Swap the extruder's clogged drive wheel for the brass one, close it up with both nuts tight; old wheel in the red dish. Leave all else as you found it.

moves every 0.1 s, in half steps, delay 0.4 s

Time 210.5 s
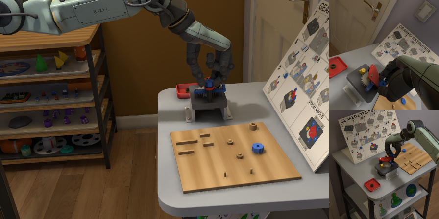C527 R523590468499600500598501520015t519539648i532572650m509573649r486550569e410538464

R500498500498552499500
R500498500500552500500
R500498500500554500500
R500498500500558500500
R500498500500564500500
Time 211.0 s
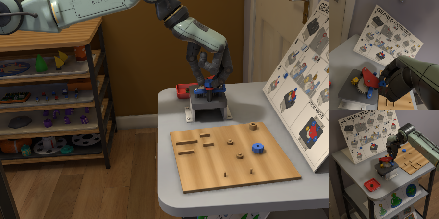C527 R523590468500600500596500471015t519539648i532572650m509573649r486551567e407538464

R500498500499568502500
R500498500499572502500
R500498500501580503500t507534486i496482493
R500498500501582503500t505526490i497486495m499488495
R500498500499570502500t501509498i499495499m500496499
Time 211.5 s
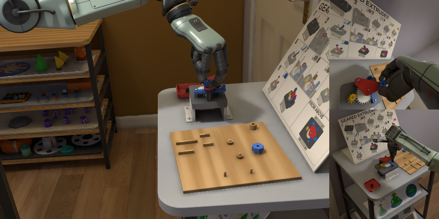C527 R524590468501600500565500424015t519539648i532572650m509573649r486551567e415538466

R500498500499552502500t499500500i500501500m500501500
R500498500501528503500t499499500
R500500500501502503500m500500499
R498502499502464501500t501500499i500501499m500500499
R498500499502428501500t501498500i500503500m500502500
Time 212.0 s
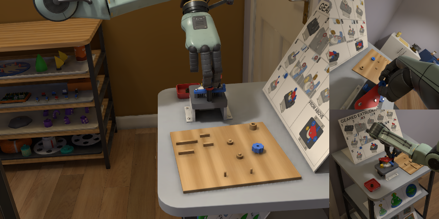C527 R524590468501600499500499400016t519538648i532572650m509574650r486551567e435535473

R498500499500418500500t501494500i499509500m500507500r500499503
R498500499501418498500t500492500i499509500m500510500r500497507
R498500499501422498500t500495500i499506500m500506500r500498509
R500500500501430498500m500501500r500498508
R500500500501436498500r500500505
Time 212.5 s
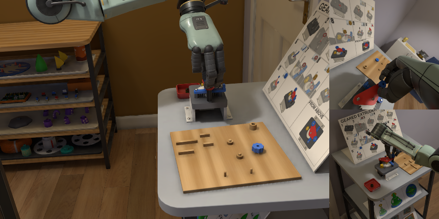C527 R524590468499600500528500404022t519535648i532575650m509577649r486551567e432536471

R498500499501438498500r500500503
R497500501502442496500m500500501
R500500500502446496500r500500501
R500500500501448498500
R500500500501448498500
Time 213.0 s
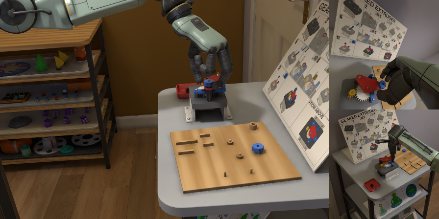C527 R524590468499600500582501443035t519529648i531583650m509583649r486548578e414538465

R501500498501448498500
R501500498500450500500
R500498500500450500500
R500498500502450501500
R500500500502448501500
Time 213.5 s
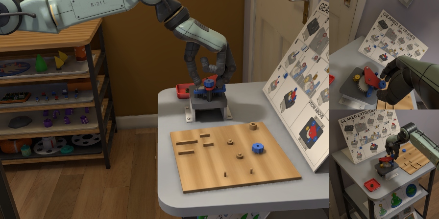C527 R523590468500600500599500487035t519529648i531583650m509583650r486548579e407538464

R501502498500444500500
R501500498500440500500
R498500499502438501500
R500500500502432501500
R501500498499426502500
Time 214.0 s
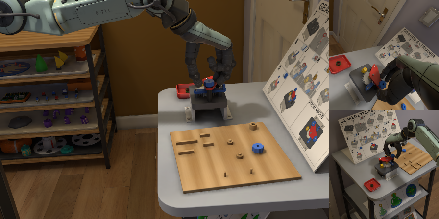C527 R523590468500600500593500536035t519529648i531583650m509583650r486548579e412538464

R501500498499420502500
R500502500501412503500t500499501m500499500
R502500501501410503500t500502501i500497500m500496500
R502498501499408502500t500504500i500495500m500494500
R500498500498426504500t500506500m500494500
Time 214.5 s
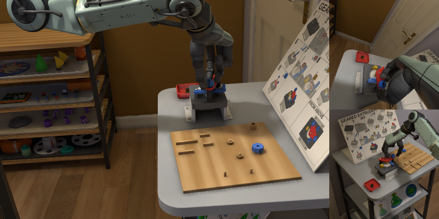C527 R524590468501600500547500588035t519529648i531583650m509583650r486548579e428536460

R500498500498464504500t500506500i500495500m500494500
Ri500495500m500494500
Rt500505500i500495500m500494500
R498500499t500505500i500495500m500499499
Rt500501500i500495500
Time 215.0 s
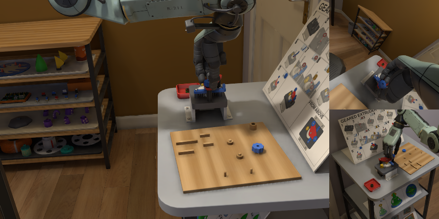C527 R524590468501600500473500596025t519533649i531578650m509577650r486548579e452529456

R498502499500504500500t502513496i499495498m499492496r500500499
R498502499500536500500t503524492i498490496m499486495r500500496
R498500499500572500500t504531488i497486494m499483493
R498500499500588500500t503528489i497487495m499485494r500500496
R497500501500592500500t504531488i497485495m499484493r500500497
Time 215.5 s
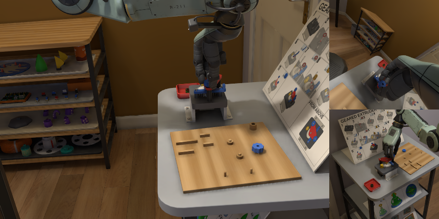C527 R524590468500600500472500596019t519536649i532573651m509575650r486548579e453528456

R497500501500588500500t505535485i497483493m498481491r500500497
R497500501499580497500i497482493m499481491r500501497
R499500502499574497500t505535485r500501497
R499498502499570497500r500501497
R499498502500564500500
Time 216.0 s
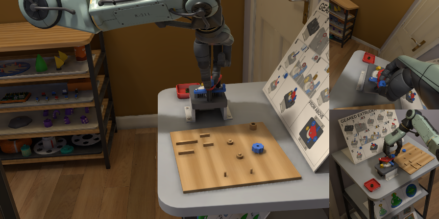C527 R524590467499600500542500591015t519539648i531573650m508573650r486549574e436535458

R499500502500558500500r500501497
R499500502499554497500
R499498502498554499500
R499498502498554499500
R499500502498552499500
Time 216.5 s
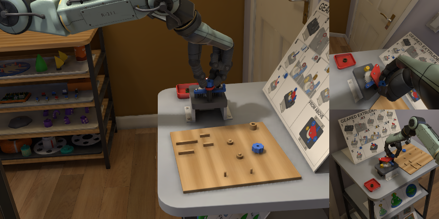C527 R524590467499600501589501545015t519539648i532573649m509572650r486550570e416538463

R499498502500550500500
R499498502500550500500
R499500502498552499500
R499498502498552499500
R501498503500552500500
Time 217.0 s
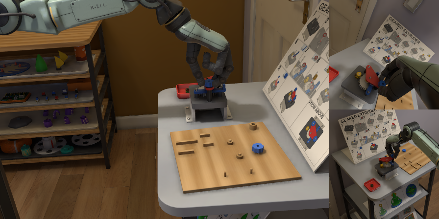C527 R523591468500600500600500496014t519539648i532573649m509572650r486551568e408538465

R501500503500554500500
R502498501499560502500
R502498501499566502500
R502500501499568502500
R502500501499574502500
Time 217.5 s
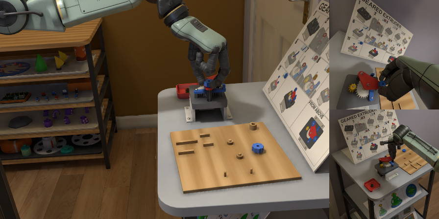C527 R523591468500600500585500448014t519539648i532573649m509572650r486551568e410538465

R502498501500582500500
R502498501499578502500t503521493i498490497m499490496r500501500
R502498501501564503500t500502500i500499500m500499500r500501500
R502498501501544503500t500499500i500501500m500501500r500499500
R501498498501520503500r500499500
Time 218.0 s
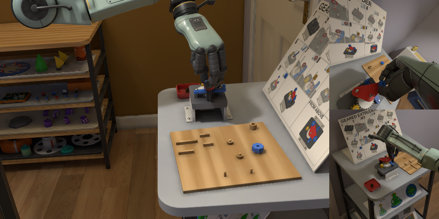C527 R523591468501600500534500406015t519539648i532573649m509572650r486551568e424537469

R500500500501488503500t501500499i500501499m500500499
R500500500500448500500t501500500i500501500
R500500500500422500500t501497500i500505500m500504500
R498500499500418500500t501493500i499508501m500509500r500499505
R498500499501420498500t501493499m500511499r500498507
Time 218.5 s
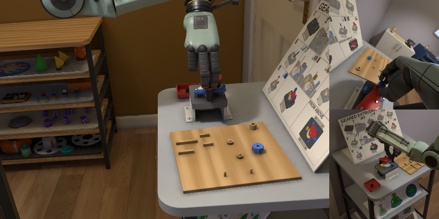C527 R524590468500600500494500400019t518535649i532574650m509574650r486550568e439533474

R500500500501426498500t500496500m499506500r500499509
R500500500501434498500t500499500m499501500r500499507
R500500500501438498500
R498500499501440498500t500501500m500498500r500500503
R498500499501444498500
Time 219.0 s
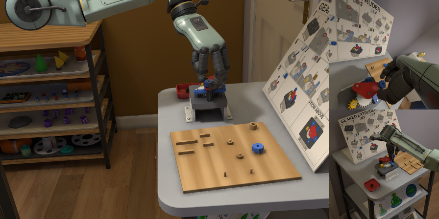C527 R523590468499600500561500420035t520529648i531582650m509584649r487549573e421537468

R500500500501446498500
R500502500501448498500
R500500500503450499500
R500500500503450499500
R501500498501450498500
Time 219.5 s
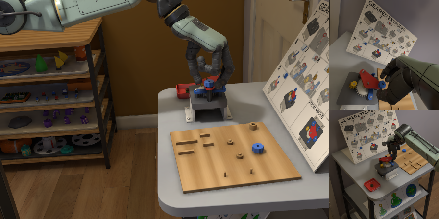C527 R523590468499600499594500467034t519529648i531583650m508583650r486548580e409538464

R501500498500450500500
R500500500500450500500
R498500499500446500500
R501500498502442501500
R501500498501440503500
